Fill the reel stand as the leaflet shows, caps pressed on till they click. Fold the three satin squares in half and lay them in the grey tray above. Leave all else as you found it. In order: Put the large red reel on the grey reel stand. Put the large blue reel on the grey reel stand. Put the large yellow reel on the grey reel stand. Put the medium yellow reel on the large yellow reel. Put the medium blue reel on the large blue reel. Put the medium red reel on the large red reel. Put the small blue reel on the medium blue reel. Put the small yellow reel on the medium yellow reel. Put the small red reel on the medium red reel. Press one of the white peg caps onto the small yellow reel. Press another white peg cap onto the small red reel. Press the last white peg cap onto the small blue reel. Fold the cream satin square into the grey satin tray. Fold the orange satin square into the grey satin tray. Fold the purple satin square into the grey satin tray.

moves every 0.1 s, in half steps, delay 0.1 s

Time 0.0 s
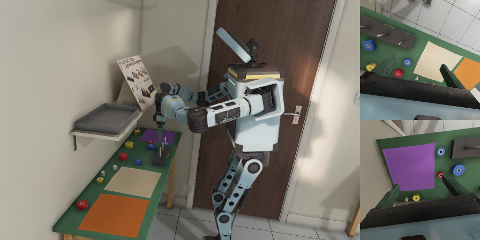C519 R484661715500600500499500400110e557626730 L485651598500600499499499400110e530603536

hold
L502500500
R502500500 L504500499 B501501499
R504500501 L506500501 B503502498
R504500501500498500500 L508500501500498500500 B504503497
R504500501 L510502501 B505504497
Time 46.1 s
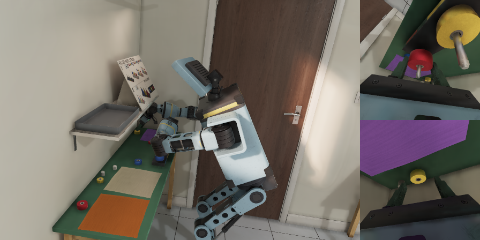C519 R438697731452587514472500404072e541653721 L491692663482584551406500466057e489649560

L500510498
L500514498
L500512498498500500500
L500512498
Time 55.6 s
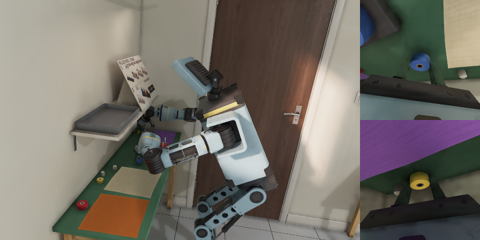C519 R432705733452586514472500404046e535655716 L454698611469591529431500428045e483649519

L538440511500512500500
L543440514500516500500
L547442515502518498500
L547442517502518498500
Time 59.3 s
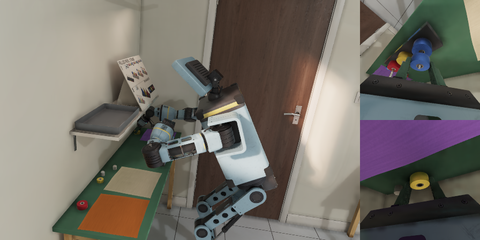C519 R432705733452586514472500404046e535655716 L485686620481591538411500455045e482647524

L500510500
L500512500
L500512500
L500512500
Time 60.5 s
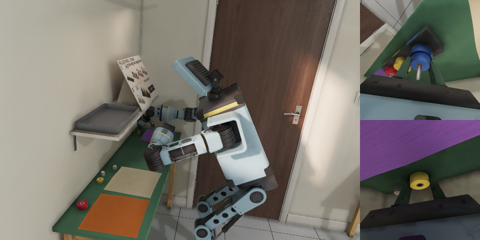C519 R432705733452586514472500404046e535655716 L485692620481591538411500455045e483650524

hold
hold
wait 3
L500500500500500500517
hold
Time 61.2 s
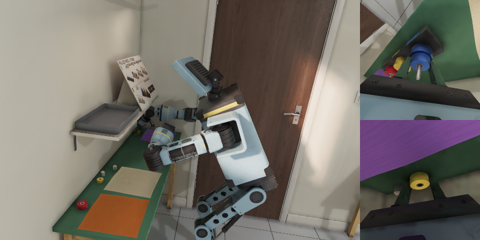C519 R432705733452586514472500404046e535655716 L485692620481591538411500455045e483650524

hold
hold
L500498500
L502488498
L502476498
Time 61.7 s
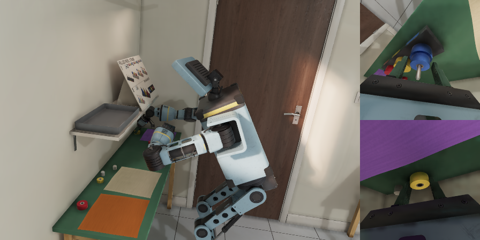C519 R432705733452586514472500404046e535655716 L485692620481591538411500455062e483650524

L501464496
R502498500 L501456496
R508492497 L499446492500498500500
R513484492 L496444486500496500500
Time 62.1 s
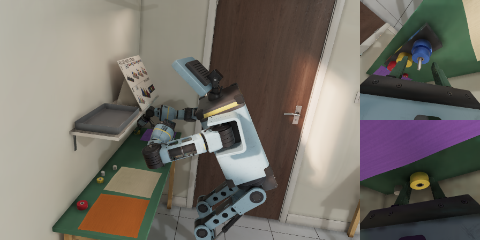C519 R432705733452586514472500404046e535655716 L485685619481591538411500455062e482647524

R518476487 L485456468500492500500
R524472482500498500500 L474476447502486500503
R523472466500496500500 L463494429502480500500e510490430
R523478450500492500500 L458504419502478502500
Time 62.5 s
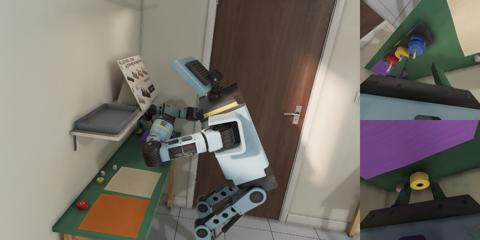C519 R436700731451586514473500404046e540655719 L482676613478590537414500449065e481642518

R521488434500486500500 L455508416500476502500
R517494423500484498500 L453510416500476502504
R514496415500482498500 L453510418502476502500
R515496413498482500500 L453510418502476500500
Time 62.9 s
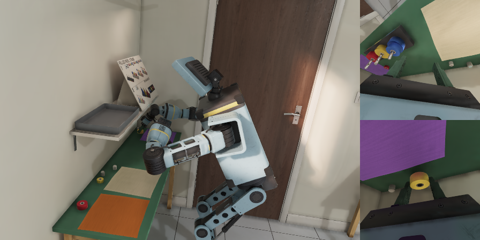C519 R441697717451586510481500402046e544655721 L473677595471590534424500435069e486642501

R516498415498482500500 L455510418500476500500e532490431
R516496417500482500500 L457512417500478502500e535488436
R516496417500482498500 L457514415500480502500e541492435
R516494417500482500500 L457518415500480502500e542492441
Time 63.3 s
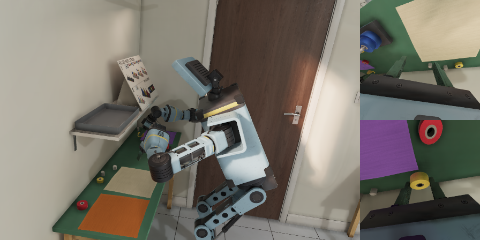C519 R444696698450586503495500400046e544658720 L463679577465589529436500423069e493641485

R520494418500482500500 L457518415500480502500
R525488421500480500500 L457518417500480502500
R533478426500478500500e498496500 L457518417500480502500
R540472429500476498500e499492506 L459518417500482502503
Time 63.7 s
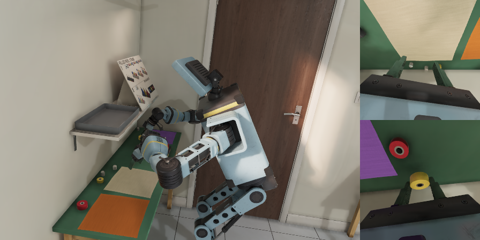C519 R449694679450586495511500401046e543659718 L453683557459588524450500413069e504638471

R543470433500474498500 L459516415500482502500
R543470435500474500500 L459518415500480502500
R543466435500474500500 L457518415501480504500
R545466435498474498500 L457518417501480504500
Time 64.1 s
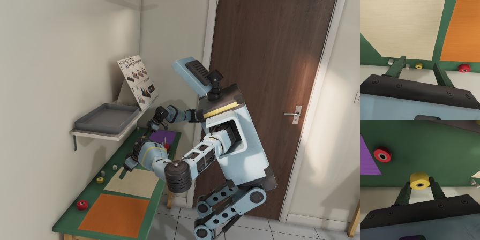C519 R458687664452587486529501404046e542658719 L444687538455588518463500407072e512637464

R550464440500474500500 L459518417500480502500e523486480
R555464447500474500500 L457518417500482502500
R558460453500476500500 L452514420500482502500
R558458457500476498500 L447516427500484500500
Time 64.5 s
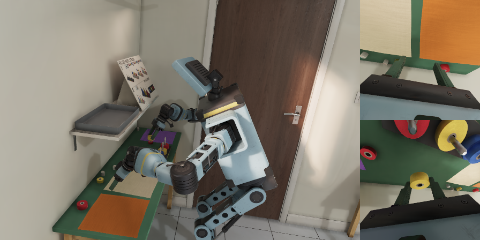C519 R469679651456587477547500412046e541657719 L434691521452587512476500403072e516635461

R561458459500476498500 L438514436500486500500
R559462461500476500500 L432514448500490502500
R550472466500480500500 L435512455500492502500
R538486472498484498500 L443510460500492500500
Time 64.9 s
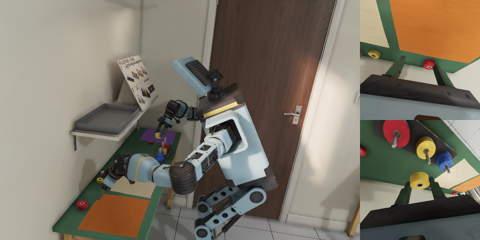C519 R481671643460587470560501420046e540655719 L422694509451587508485501401072e514636463

R524510482498490498500 L453508467498492500500
R511528492500496500500 L460506474
R504530497 L469504480500496500500
R500522500 L480502485
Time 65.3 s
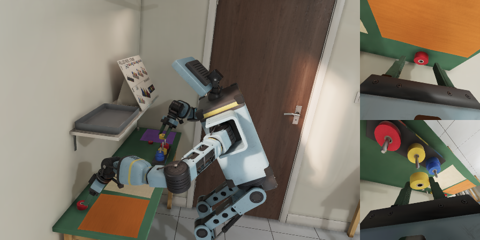C519 R487672639463587467566500425046e541656719 L411696501450587505489500401072e508638467

R500514502 L491502491
R500504500
hold
L500500500
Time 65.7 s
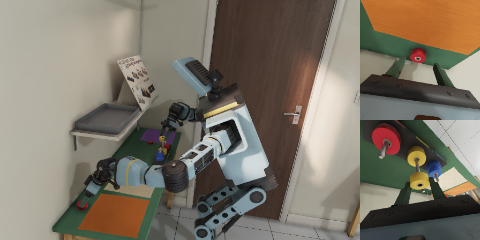C519 R487676639463587467566500425046e543657719 L409696499451587505491501400072e507639469

R500500502
R503502504
R507504505
R505508503
R502510502
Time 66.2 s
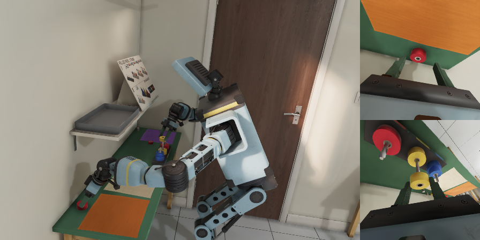C519 R488676640463587467566500425046e544657720 L408696499451587505491501400072e507639469

R500512500
R500510500
R500510500
R500512500
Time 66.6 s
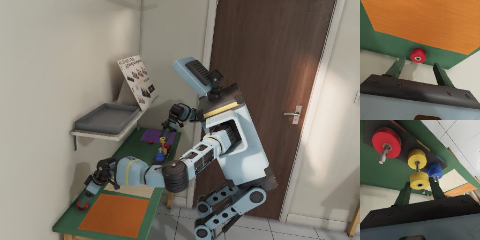C519 R488678640463587467566500425046e545658720 L408696499451587505491501400072e507639469

R500512500
R500512500
R500512500
R500512500
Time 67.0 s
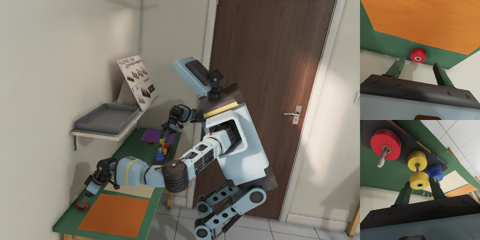C519 R488681640463587467566500425046e546659720 L408696499451587505491501400072e507639469

R500510500
R500510500
R500512500
R500512500
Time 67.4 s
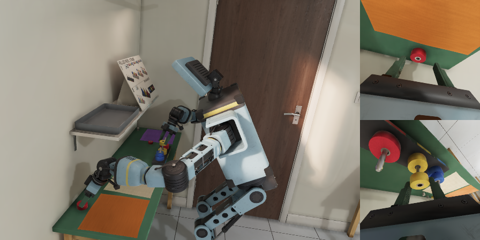C519 R488684640463587467566500425046e547660720 L409696499451587505491501400072e507639469

R500510500
R500510500
R500512500
R500512500
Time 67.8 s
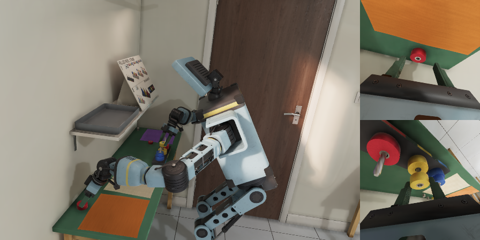C519 R488686640463587467566500425046e548660720 L409696499451587505491501400072e507639469

R500512500
R500510500
R500510500
R500512500
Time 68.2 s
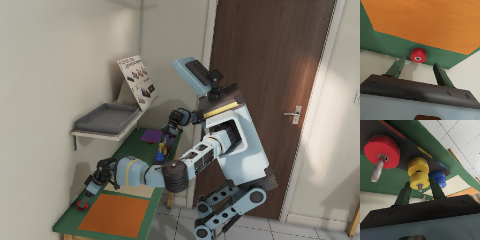C519 R488688640463587467566500425046e549661720 L409696499451587505491501400072e507639469

R500512500
R500512500
R500510500
R500510500
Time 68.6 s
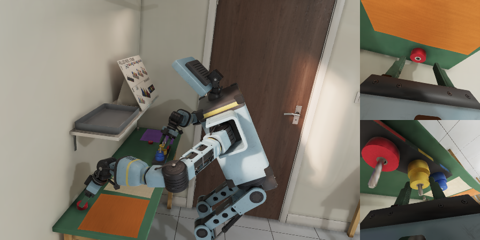C519 R488691640463587467566500425046e550662720 L409696499451587505491501400072e507639469

R500512500
R500510500
R500500500
hold
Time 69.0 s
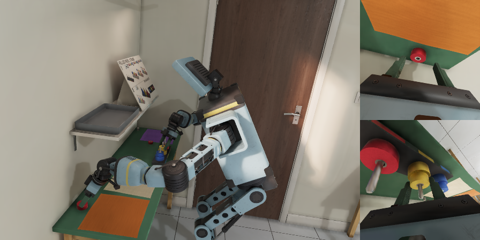C519 R488692640463587467566500425046e551663720 L409696499451587505491501400072e507639469

hold
hold
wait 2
R500500500500500500516 L496506501
R500496500 L492514503500500500496
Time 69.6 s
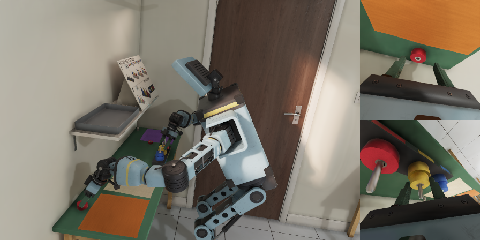C519 R488692640463587467566500425054e551663720 L408697499451587505491501400072e507639469

R503478504 L490520503
R505458505 L488522504500500500497
R505442505 L486522504
R507436505 L486522504
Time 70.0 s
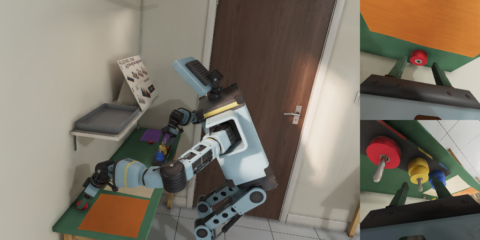C519 R488686641463587467566500425062e550661720 L406701500451587505491501400065e505641471

R505438507 L488520504
R505448505 L492516503498500500500
R503470504 L494508501
L498502500
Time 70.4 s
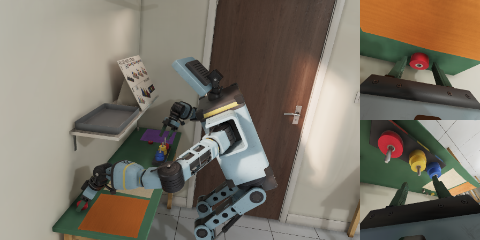C519 R489674642462587467566500425062e546656722 L404705501451587505490500400065e503643474

hold
L500498500500500502496
hold
L500500500500500500496
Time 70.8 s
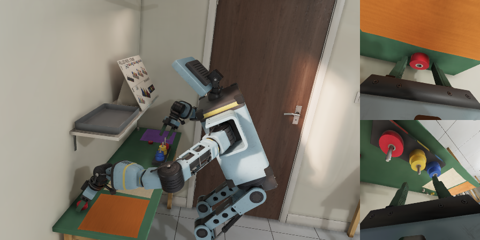C519 R489673642463587467566500425062e545655722 L404705501450586505491500400061e503643474

L500500500500500500496
L500500500500500500496
L500500500500500500496
L500500500500500500496
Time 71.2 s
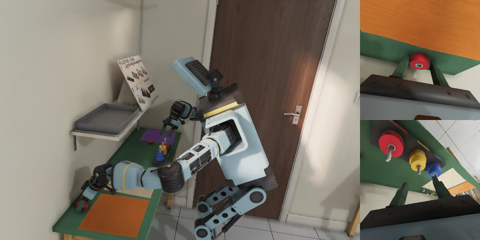C519 R489674642463587467566500425062e545655722 L404704501450586505491500400053e503643474

L500500500500500500496
L500500500500500500496
L500500500500500500496
L500500500500500500496
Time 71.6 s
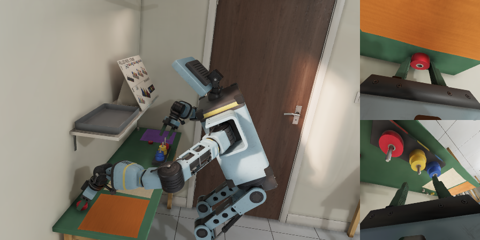C519 R489674642463587467566500425062e545655722 L404704501450586505490500400045e503643474

hold
L500500500500500500496
L500500500500500500505
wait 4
R496498503e502506500
R493496507498500502500e510514497
R492494511496500503500e516520496
R492494517496502503500e517524493
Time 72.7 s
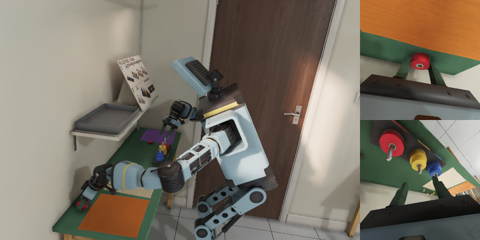C519 R489673643462586466566500425062e546657721 L404704501450586505490500400045e503643474

R491494522497502505500e521530491
R490494528499504504500e525534488
R491496534499506504500e528534488
R494500541498506502500e535536489
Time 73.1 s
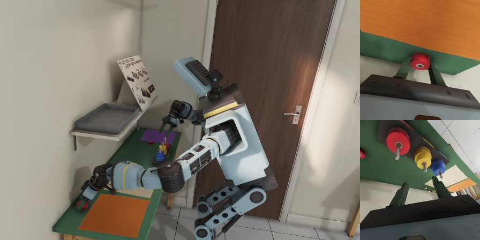C519 R487672647459584465565500424062e551663719 L404704501450586505491500400045e503643474

R497504549498508502500e540538486
R500506557498510502500e544536485
R503510562498510500500e548534485
R510514565500510498500e548530485
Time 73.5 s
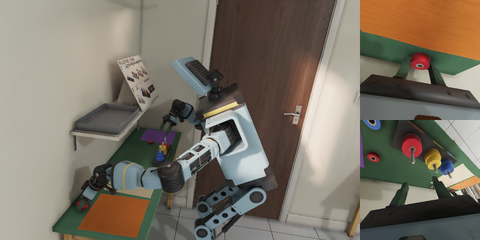C519 R486672660455583466560500420062e562672716 L404704501450586505490500400045e503643474

R514516569502512498500e550526484
R520518568504512497500e551524486
R524520567503512495500e549520487
R525520561503512495500e545516487
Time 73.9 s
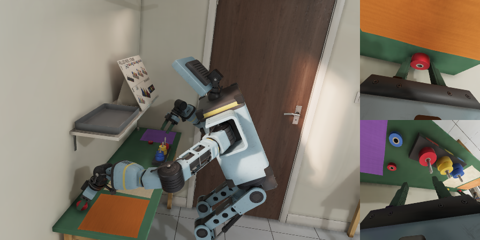C519 R490676674454584471553500415062e573678712 L404704501450586505490500400045e503643474

R524518555503510495500e541512490
R525516547503508495500e535510491
R522512539503508495500e527508494
R516510528e519504495
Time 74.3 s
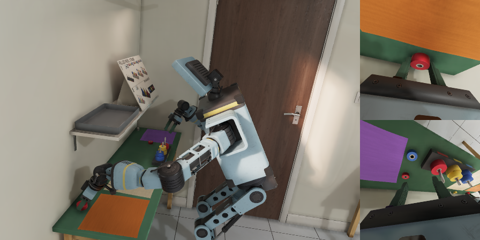C519 R495679685455586475548500412062e579679711 L404704501450586505490500400045e503643474

R509506517502504498500
hold
hold
hold
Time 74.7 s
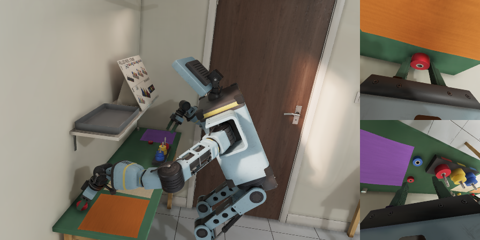C519 R497681689456587478545500411062e582680710 L404704501450586505490500400045e503643474

L508494501
L516488502
L525480502
L533476503
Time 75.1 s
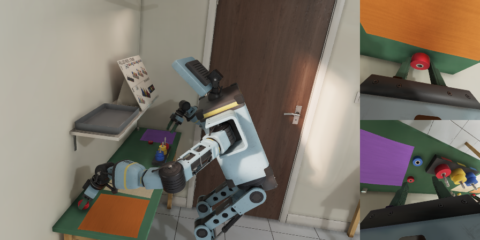C519 R497681689456587478545500411062e582680710 L406703501450586505491500400045e504642473

R500508500 L539472506
R500520500500500502497e521496503 L544470512
R500530500e526498498 L549474529502504498500
R500534502e521506491 L551482547502508498500
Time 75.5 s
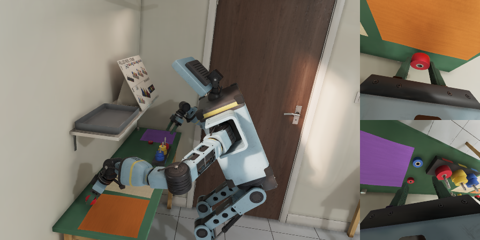C519 R497683689455587478545500411059e584680710 L415697503450586505490500400045e510639467

R500536500e518510485 L554488563500512498500
R500538500e516510485 L557490572500514500500
R500538500e516508485 L558488576500514500500
R500536500500500500497e514508486 L558492576500514498500
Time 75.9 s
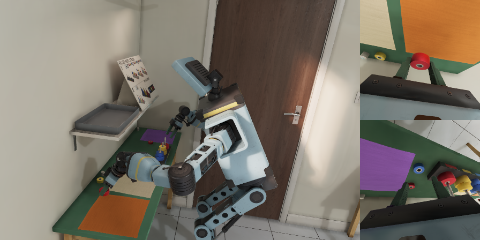C519 R497692689455586478545500411059e589682707 L429693519451587510480500402045e514638463

R498530500 L556490579500514498500
R498524500 L555490581502514500500e491502507
L547484584502518500500
R500504500 L539480585500520500500
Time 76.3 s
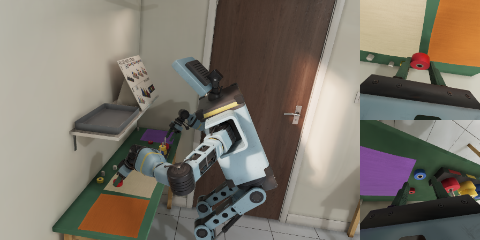C519 R497697689455586478545500411056e591683705 L440691536452587516469500405045e511639465

L536478590500520500500
R500500500 L534476590500520500500
L534476590500520500500
L534478590500522500500e458504543
